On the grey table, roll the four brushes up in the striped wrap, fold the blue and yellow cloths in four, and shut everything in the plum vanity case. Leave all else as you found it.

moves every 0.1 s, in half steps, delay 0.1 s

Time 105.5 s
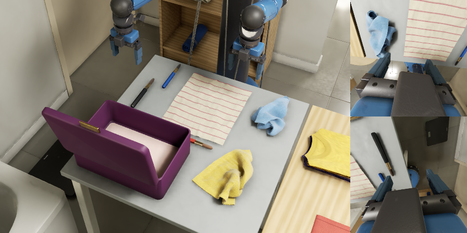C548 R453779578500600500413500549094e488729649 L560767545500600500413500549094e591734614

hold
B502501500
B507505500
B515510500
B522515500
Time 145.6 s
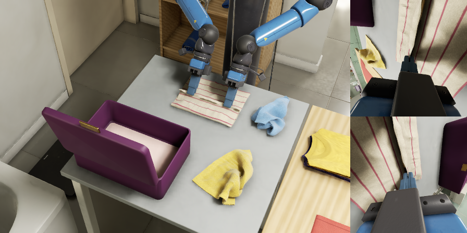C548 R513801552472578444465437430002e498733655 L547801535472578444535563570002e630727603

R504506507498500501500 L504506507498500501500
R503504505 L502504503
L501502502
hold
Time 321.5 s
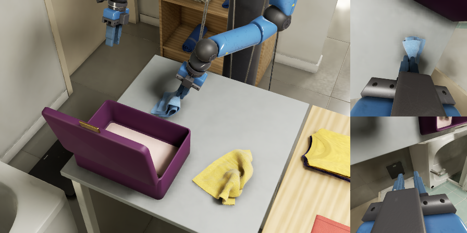C548 R441757573481593467455462419028e507734641 L503785535464593504413465536006e589733579

L472444491496502500500
L471446489496502500500
L468446488496502500500
L467448486496502500500
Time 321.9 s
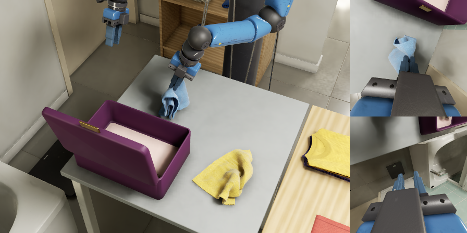C548 R441757573481593467455462419028e507734641 L496772533464593502414467539006e583732576

L466448485494502501500
L466448485494502501500
L467448486494502501500
L469448485494502501500
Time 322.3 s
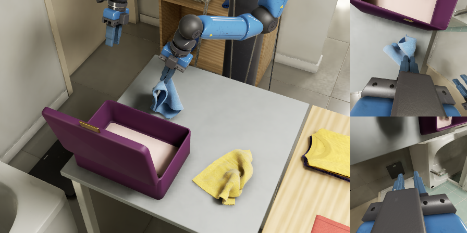C548 R441757573481593467455462419028e507734641 L489761530464593498415468541006e575730572

L470452487496502500500
L474460490496502500500
L482472492
L491484496
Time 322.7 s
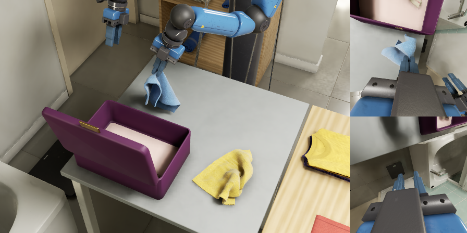C548 R441758573481593467455462419028e507734641 L482751527464593495415469544006e568727568

L496492497
hold
hold
hold
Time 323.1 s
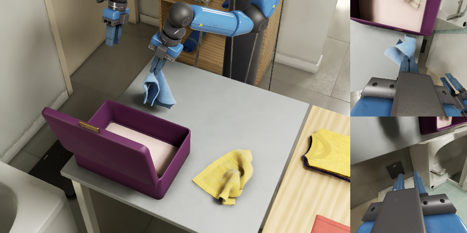C548 R441757573481593467455462419028e507734641 L482750526464593495415469544006e566726567

hold
hold
hold
hold
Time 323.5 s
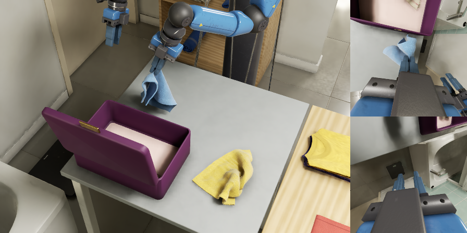C548 R441757573481593467455462419028e507734641 L482750526464593495415469544006e566726567

hold
hold
hold
hold
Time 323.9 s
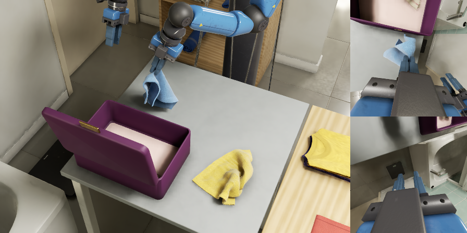C548 R441757573481593467455462419028e507734641 L482750526464593495415469544006e566726567

hold
hold
hold
hold
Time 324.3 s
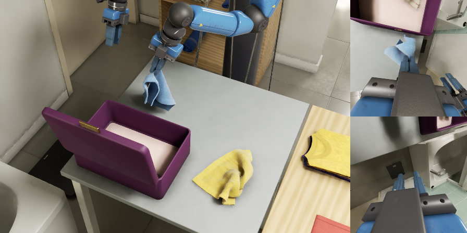C548 R441757573481593467455462419028e507734641 L482750526464593495415469544006e566726567

hold
hold
hold
hold
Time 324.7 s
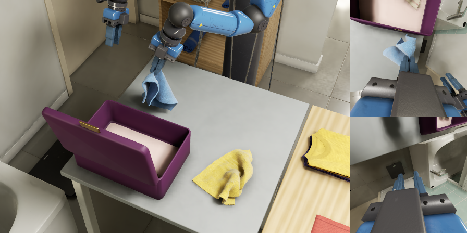C548 R441757573481593467455462419028e507734641 L482750526464593495415469544006e566726567

hold
hold
hold
hold
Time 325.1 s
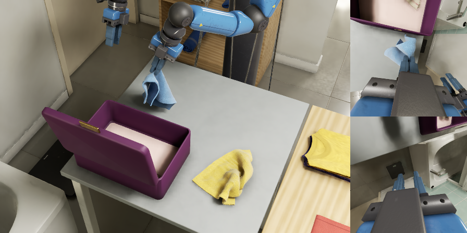C548 R441757573481593467455462419028e507734641 L482750526464593495415469544006e566726567

hold
hold
hold
hold
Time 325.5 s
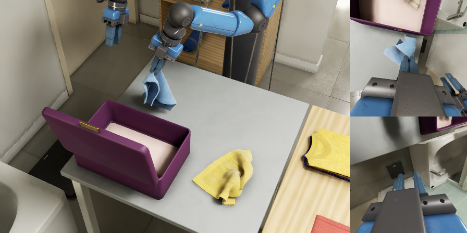C548 R441757573481593467455462419028e507734641 L482750526464593495415469544006e566726567

hold
hold
hold
hold
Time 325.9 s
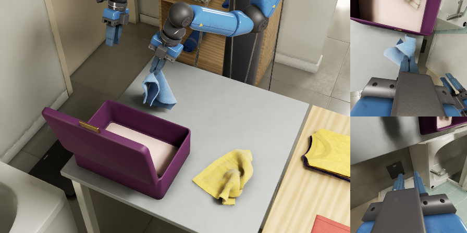C548 R441757573481593467455462419028e507734641 L482750526464593495415469544006e566726567

hold
hold
hold
hold
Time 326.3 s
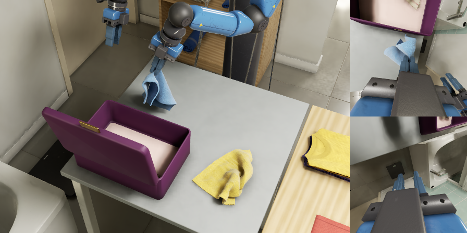C548 R441757573481593467455462419028e507734641 L482750526464593495415469544006e566726567

hold
hold
hold
hold
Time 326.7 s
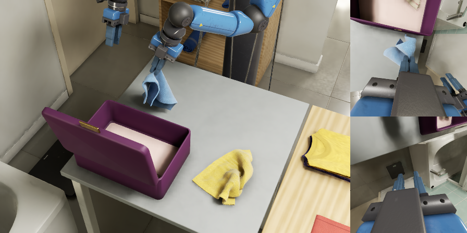C548 R441757573481593467455462419028e507734641 L482750526464593495415469544006e566726567

hold
hold
hold
hold
